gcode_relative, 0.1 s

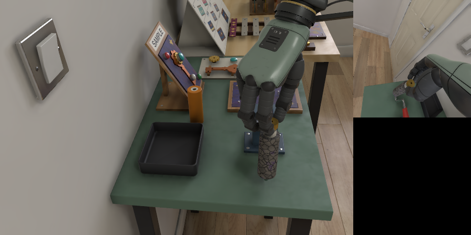R 602 56 168, 0 0 -100, 70 72 0, 22, tips 20 35 148, 30 76 149, 7 77 149, -13 52 67. Base. Camera 688 538 530, 13 -80 -58, -99 -9 -10

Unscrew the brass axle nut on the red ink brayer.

G91 G1 X-0.2 Y-0.4 Z0.0 A-0.2 B0.2 C-7.6 S21.4
